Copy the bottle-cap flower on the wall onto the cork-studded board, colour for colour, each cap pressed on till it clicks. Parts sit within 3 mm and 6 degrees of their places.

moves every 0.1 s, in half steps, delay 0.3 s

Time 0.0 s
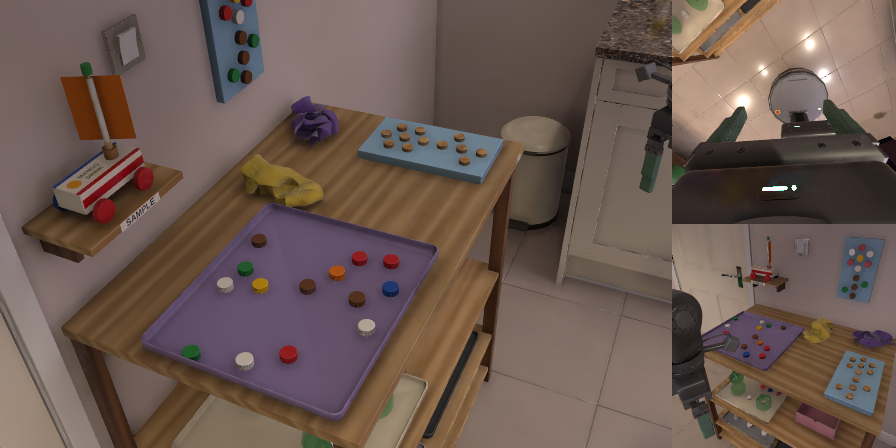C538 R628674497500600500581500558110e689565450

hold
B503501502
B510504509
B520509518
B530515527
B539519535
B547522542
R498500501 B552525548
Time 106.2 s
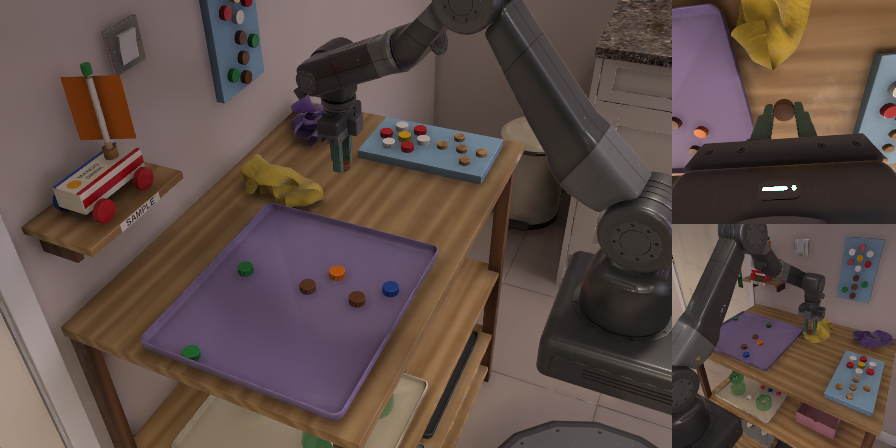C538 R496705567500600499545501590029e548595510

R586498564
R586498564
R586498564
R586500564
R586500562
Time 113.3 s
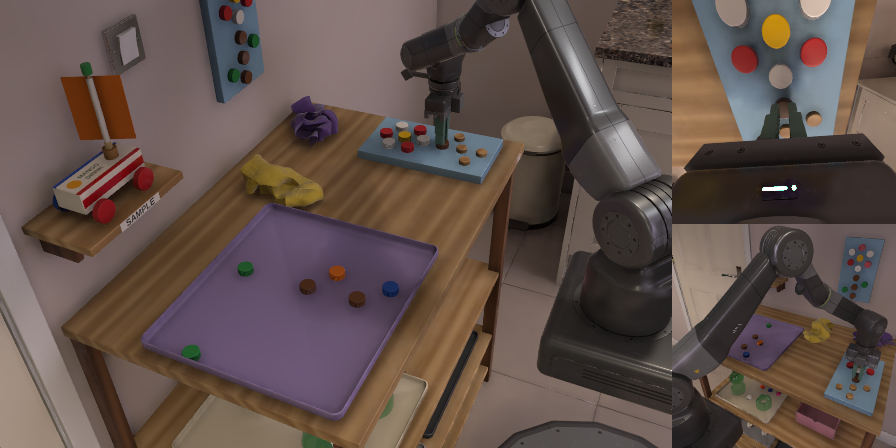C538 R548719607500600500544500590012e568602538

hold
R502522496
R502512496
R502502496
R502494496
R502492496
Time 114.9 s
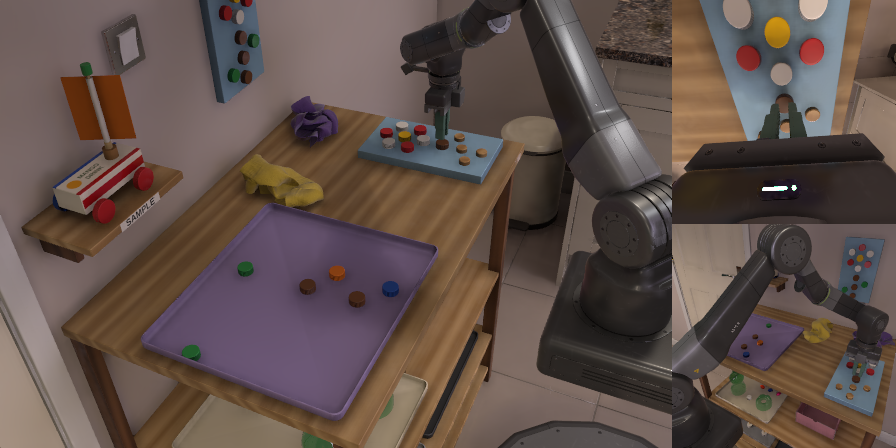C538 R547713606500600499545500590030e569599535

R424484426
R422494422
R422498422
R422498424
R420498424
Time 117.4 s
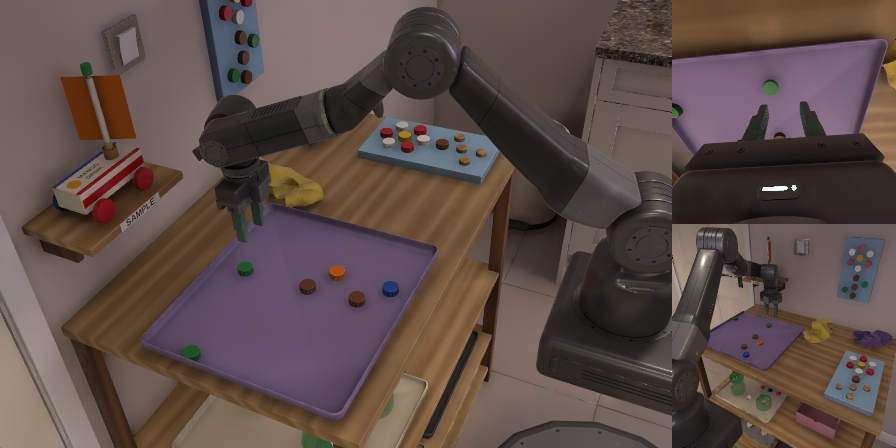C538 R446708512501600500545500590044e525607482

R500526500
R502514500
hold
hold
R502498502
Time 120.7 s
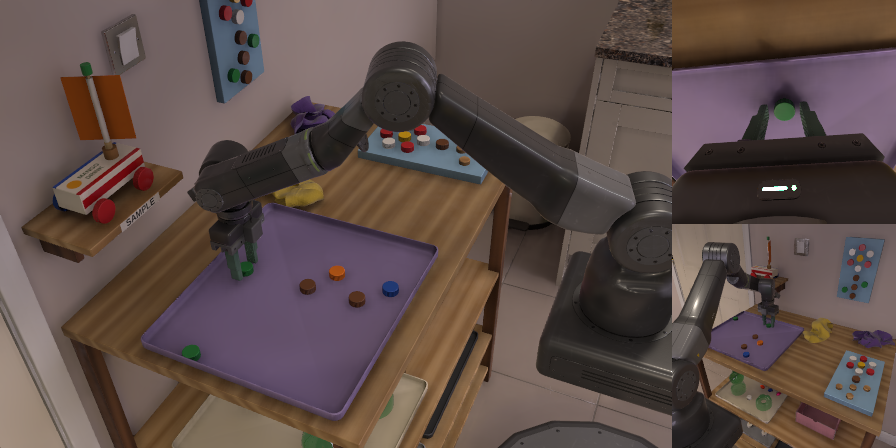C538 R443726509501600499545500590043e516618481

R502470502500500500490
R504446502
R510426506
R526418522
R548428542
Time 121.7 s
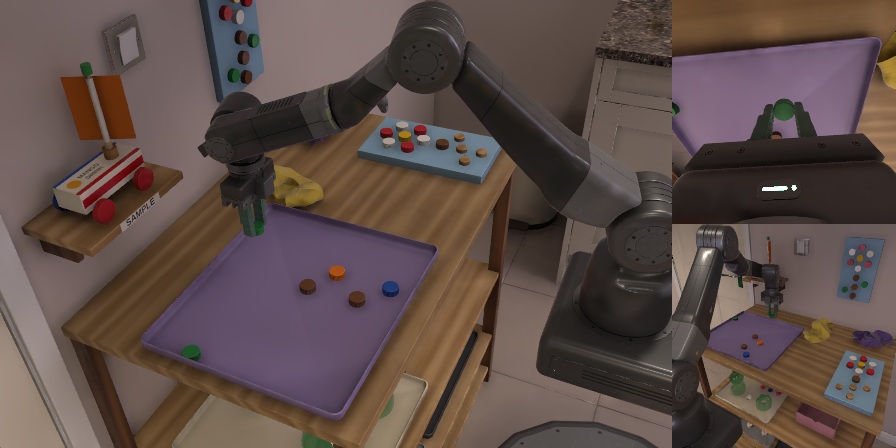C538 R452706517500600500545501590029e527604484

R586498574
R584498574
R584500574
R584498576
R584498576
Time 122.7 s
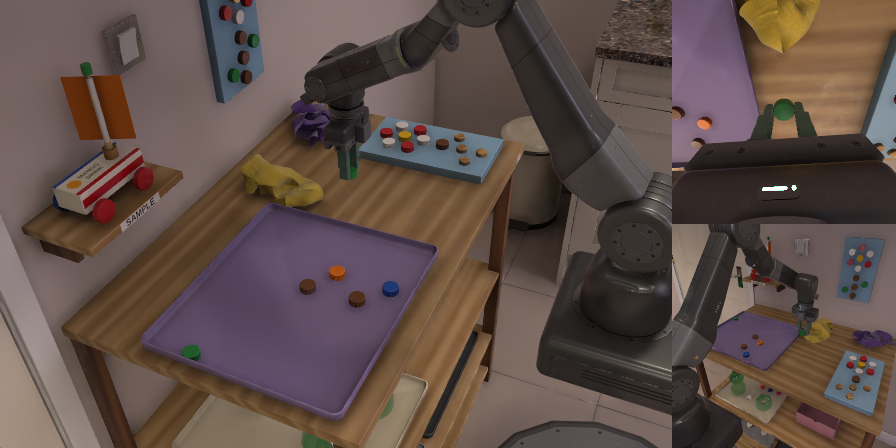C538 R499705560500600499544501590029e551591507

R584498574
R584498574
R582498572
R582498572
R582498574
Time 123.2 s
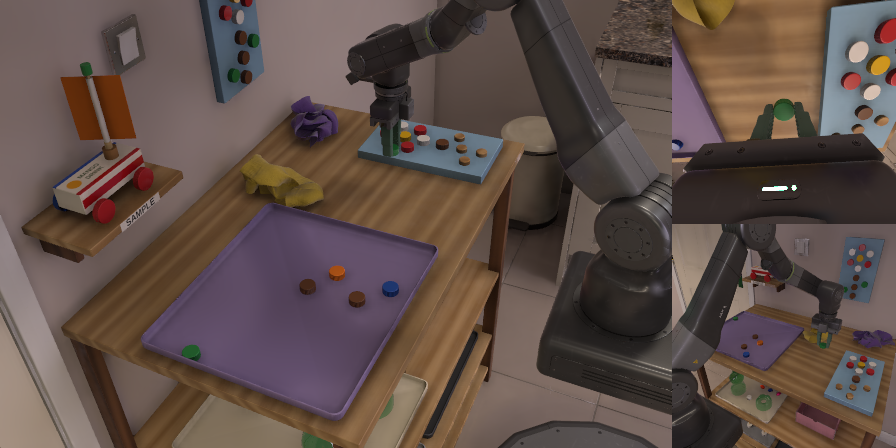C538 R522705581500600499544501590029e561591518

R584500574
R584498572
R580504568
R570512562
R554524548
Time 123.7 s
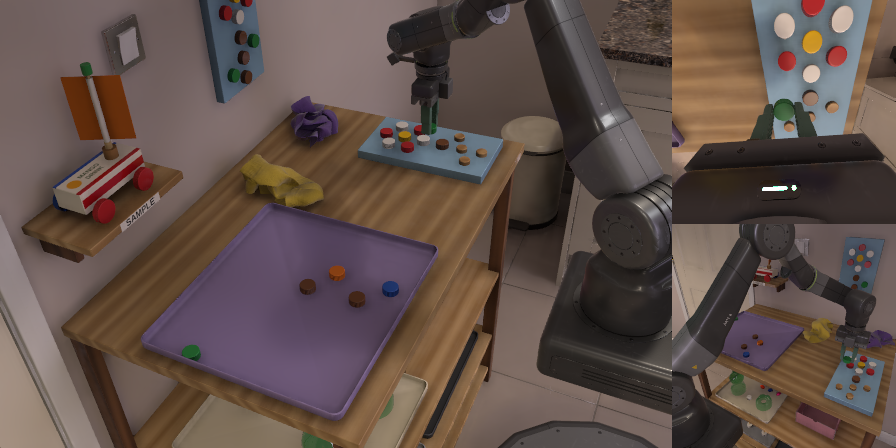C538 R544705601500600499544501590029e571594530

R536532530
R518532514
R506524502
R502516498
hold
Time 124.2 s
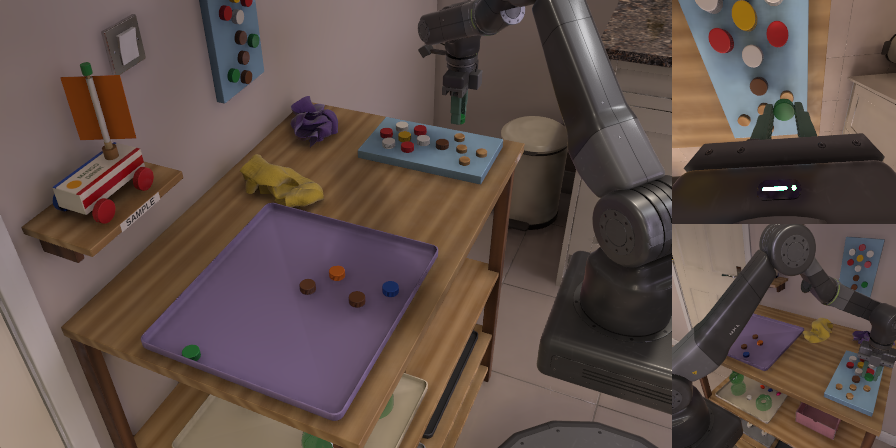C538 R559711615500600499545501590029e575601540

hold
hold
hold
hold
R500498496
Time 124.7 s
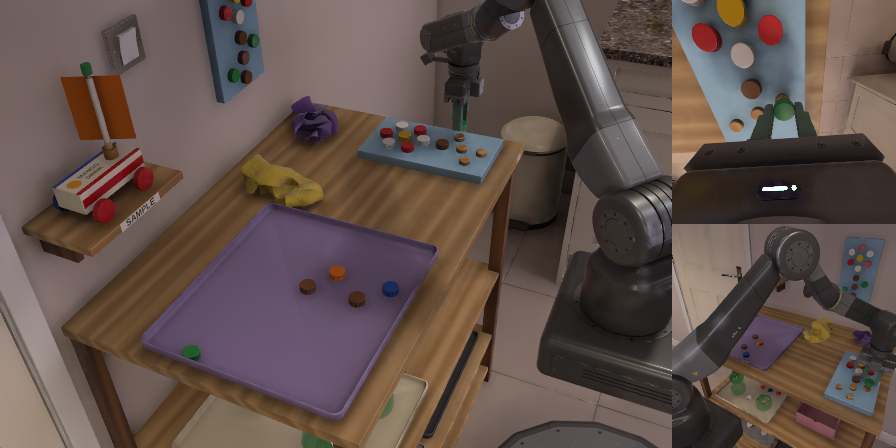C538 R559714615500600500545500590029e575602541

hold
R500498496
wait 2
R500506496
R500516496
R500520498
R500520498
R502518498
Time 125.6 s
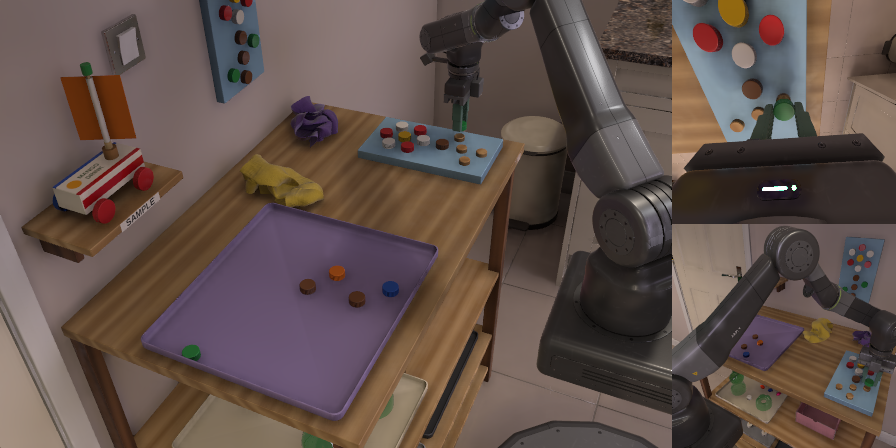C538 R559715614500600499545500590029e574602541

R502518496
R500516498
R500516498
R500514498
R500518498
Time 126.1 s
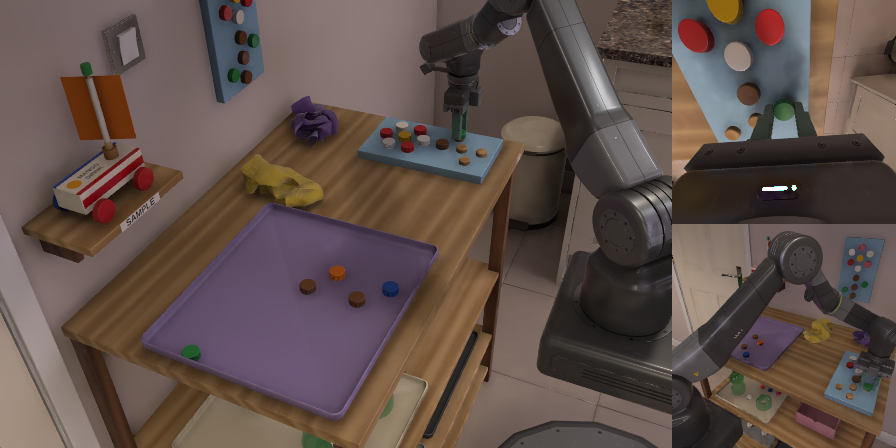C538 R559721614500600499545500590029e574605543

hold
hold
R500510498
R500502498
hold
hold
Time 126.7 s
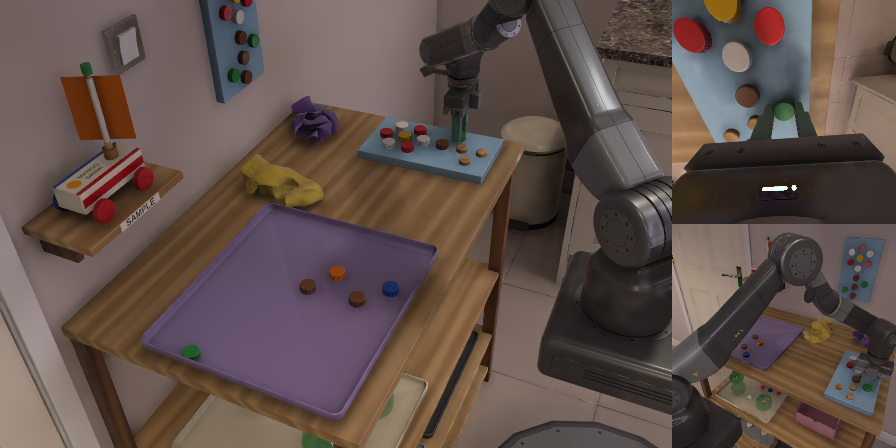C538 R559721614500600500544500590029e573605543

R500498498
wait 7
R500498498500500500511
hold
hold
hold
hold
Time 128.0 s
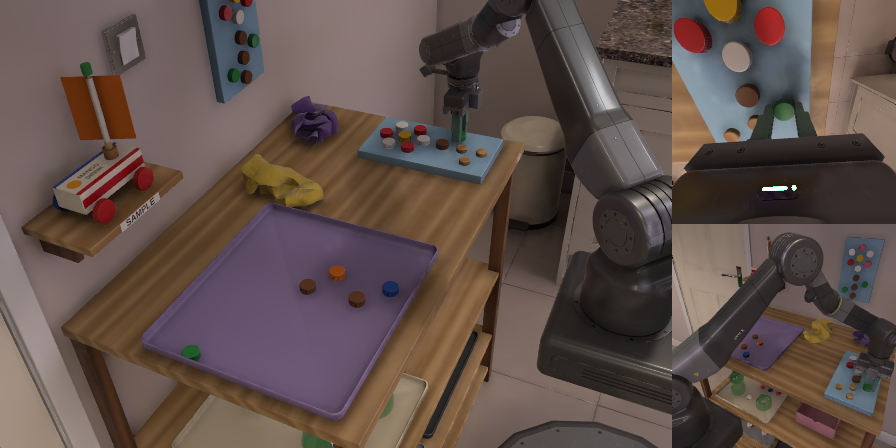C538 R559721614501600499545501590029e573605543

R502490498
R502476498
R502476498
hold
hold
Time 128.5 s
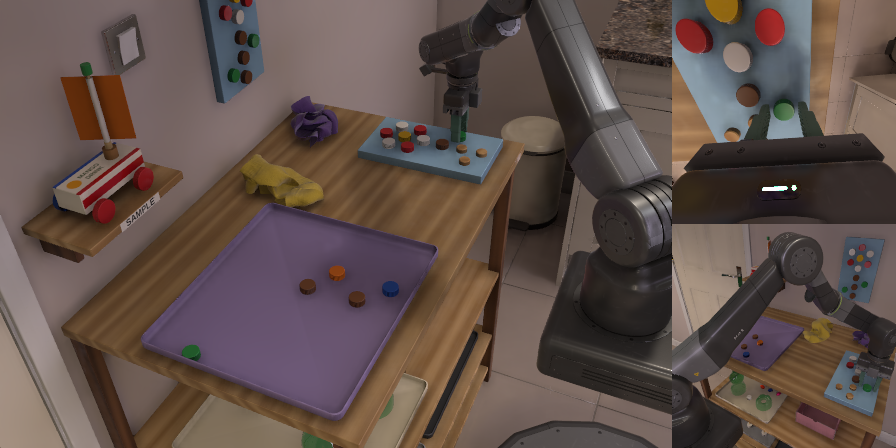C538 R559719615500600499545500590040e574604542

R500498498
hold
R500498496502500500472
hold
hold
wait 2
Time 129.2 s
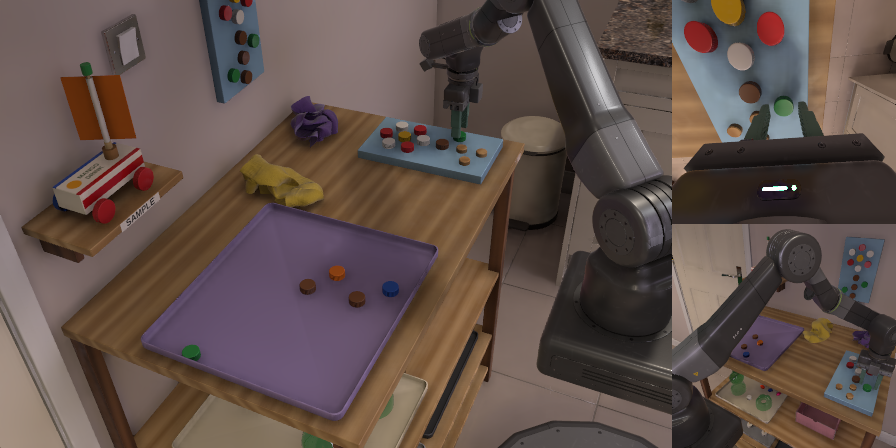C538 R559718614500600500545500590040e574603542

hold
R502500498
R502508498
R500514498
R500518498
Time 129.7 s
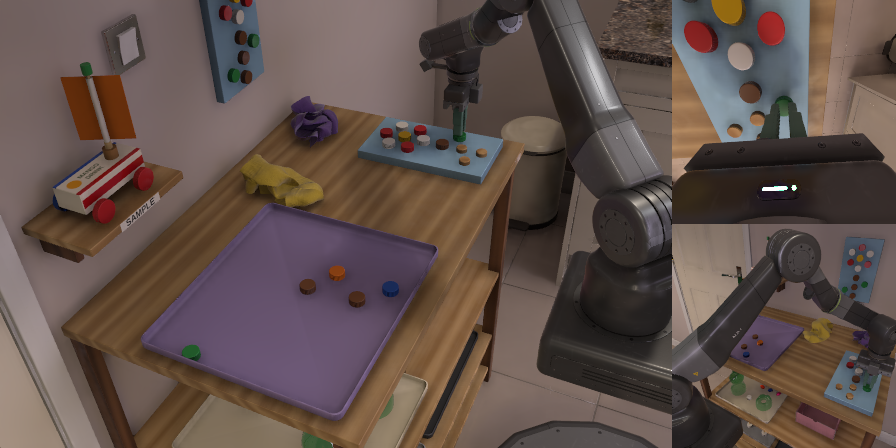C538 R559718614501600500545500590012e574603542

R500522498
R500528498
R500532498
hold
R500528498498500500500
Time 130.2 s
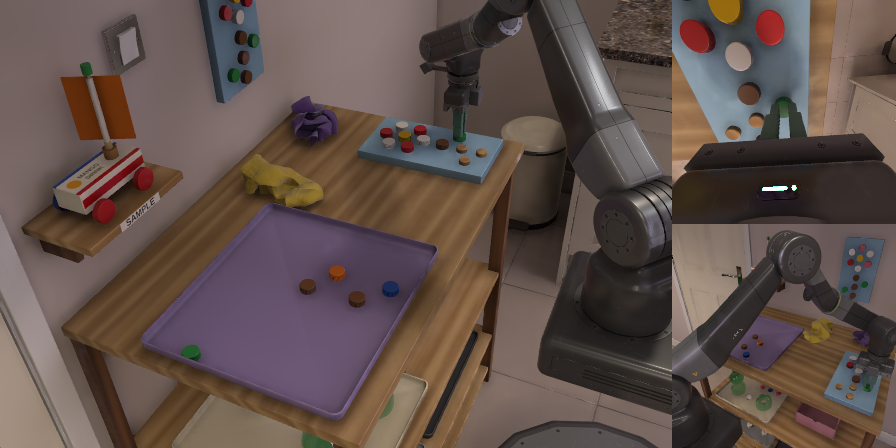C538 R559719614500600501544499590012e574604543

R500518498
R500508498
R500498498
R500492498
hold
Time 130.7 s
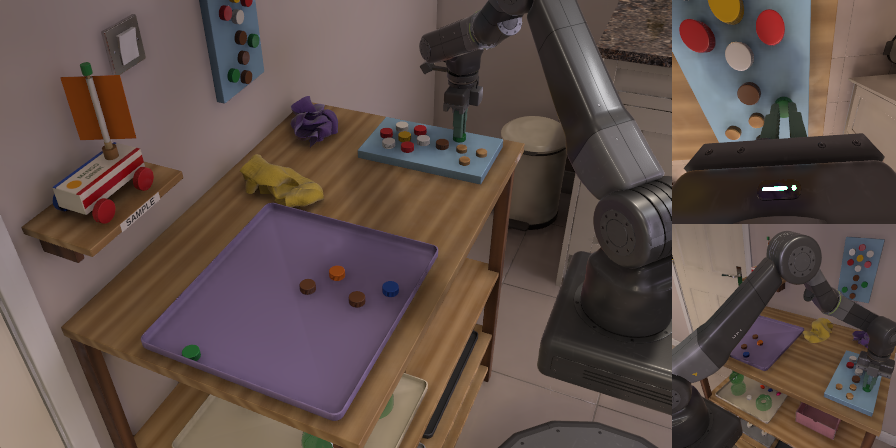C538 R559719614500600500544500590012e574604542

hold
hold
hold
R500478496500500500532
R500458492
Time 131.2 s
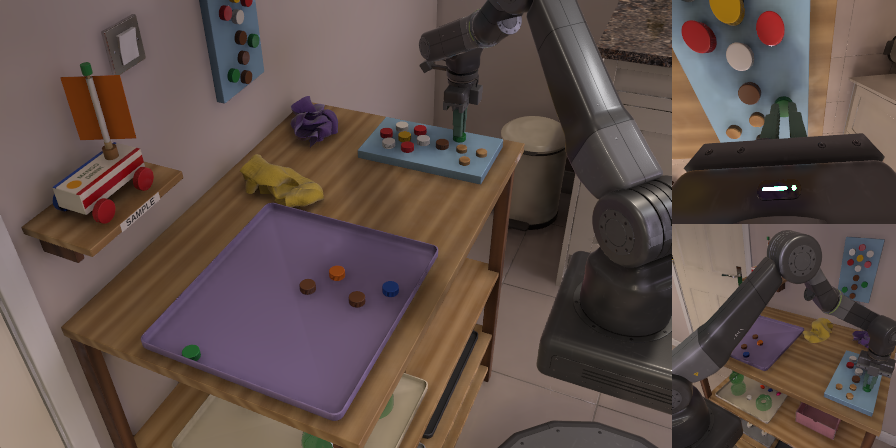C538 R559719615500600500544500590012e574604542

R492442476
R480440456
R466454430
R458474410
R454490400500502500500
R454496400
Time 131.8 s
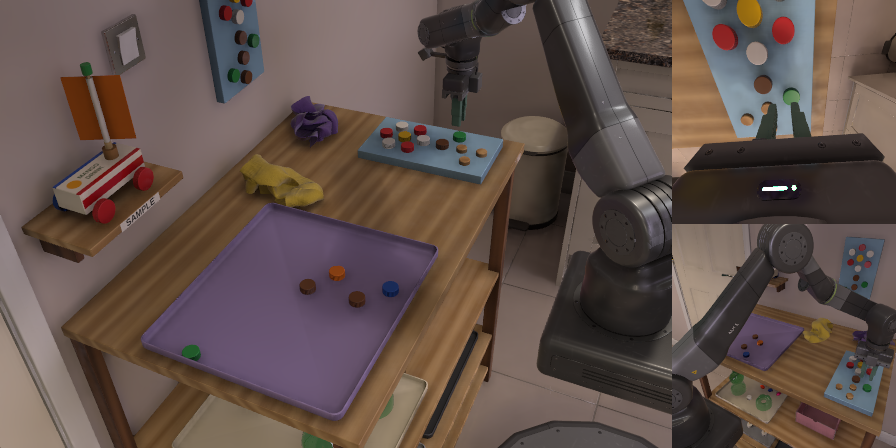C538 R556707608500600500544500590041e574594532

R454498400
R454498400
R454498398
R454498400500502500500
R452498400
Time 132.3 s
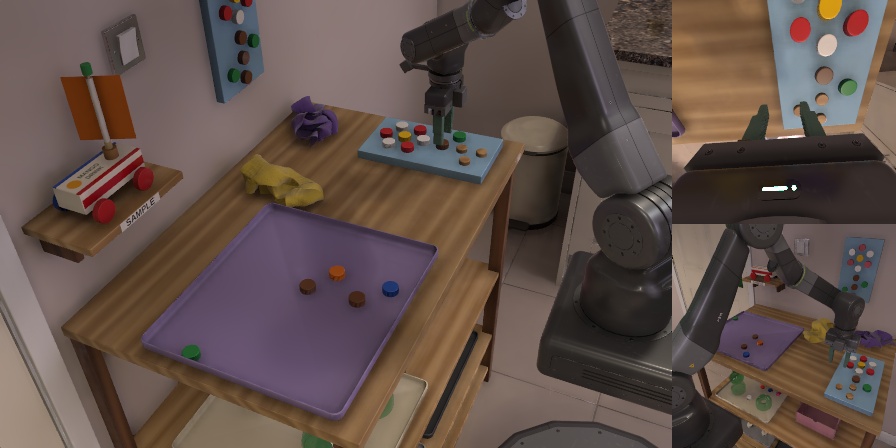C538 R543705582501600500545500589044e570584516

R454500400
R454498400
R454498400
R454498400498502502500
R454500400
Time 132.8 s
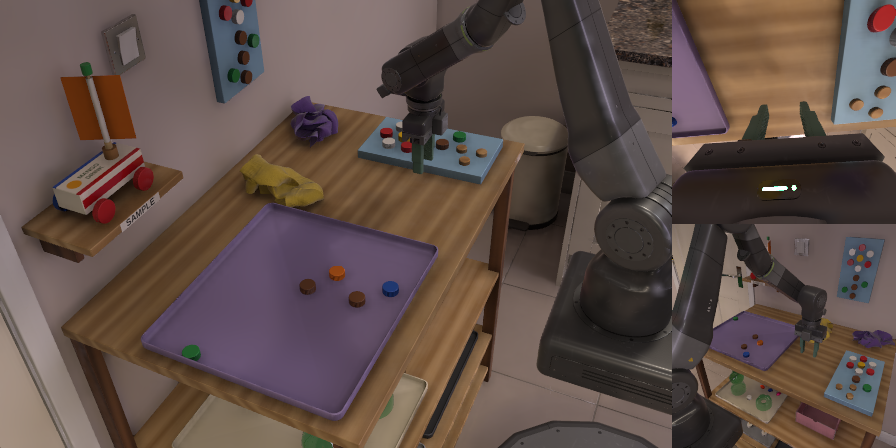C538 R530705555501600500546499589044e566579500

R454498400
R454498400
R454498402500502500500
R454500402
R454500400
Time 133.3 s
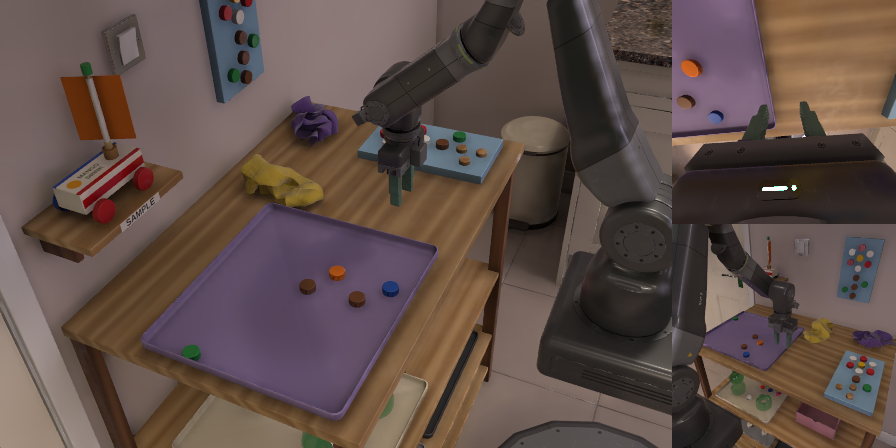C538 R517705528500600500547500588044e563577486

R454500400
R454502402
R456508406
R464528420
R472546440498502502500
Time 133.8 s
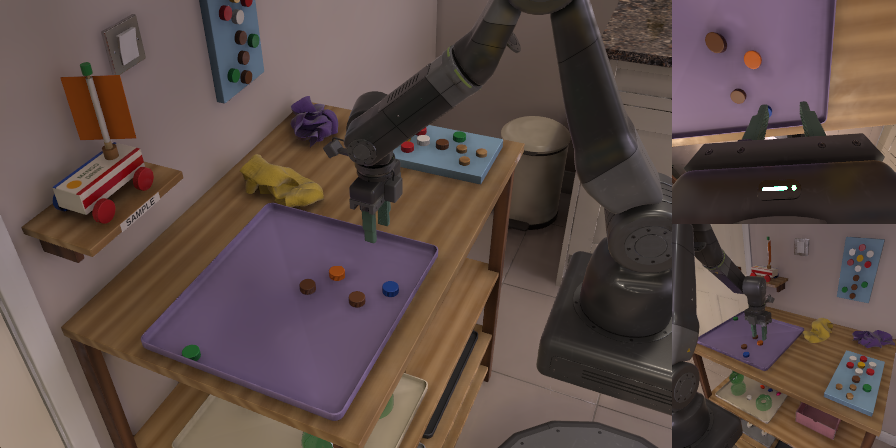C538 R504705501501600501548499588044e559577474

R484552466
R494546486
R500534496
R502522498
R502510500500500500500
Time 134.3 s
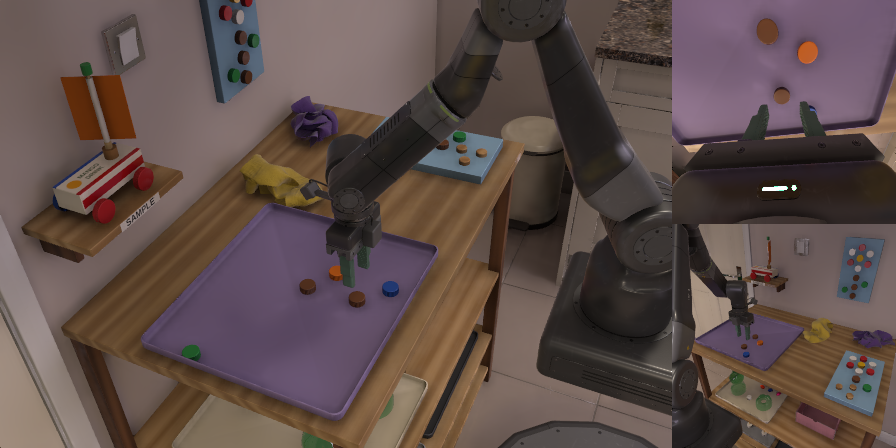C538 R496715485500600500549500587044e548583467

hold
hold
hold
hold
hold
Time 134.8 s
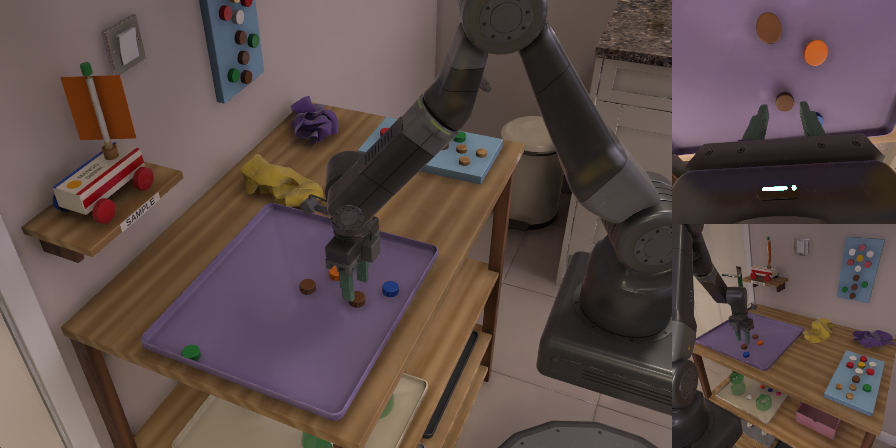C538 R496719485500600500549500587044e546584467

R504500502
R504500504
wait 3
R502510500
R502522500
R502526500
R502522500
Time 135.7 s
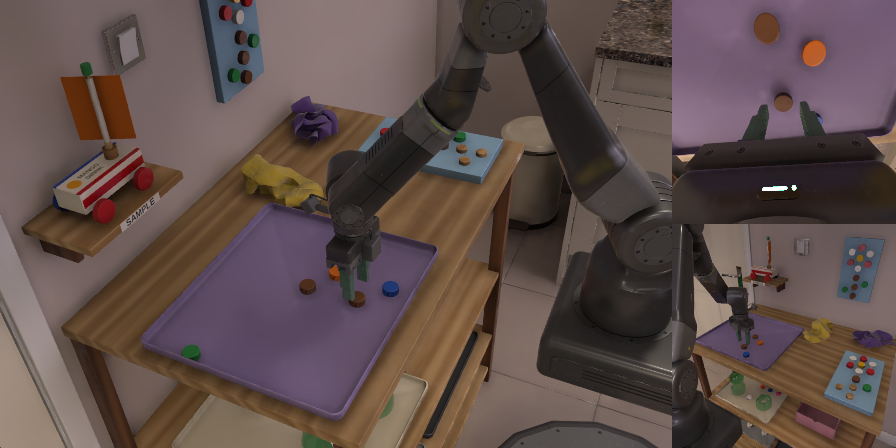C538 R496719485500600500549500587044e546584468

R504516500
R502510500
R502504500
hold
hold
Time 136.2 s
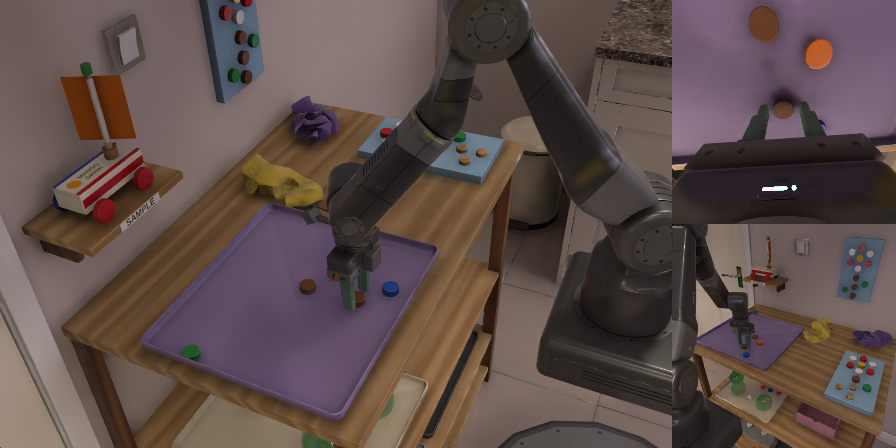C538 R496725485500600500549500587044e542588468

hold
R502498500500500500460
R502498500500500500460
R502500500500500500460
hold
R502498500500500500471
hold
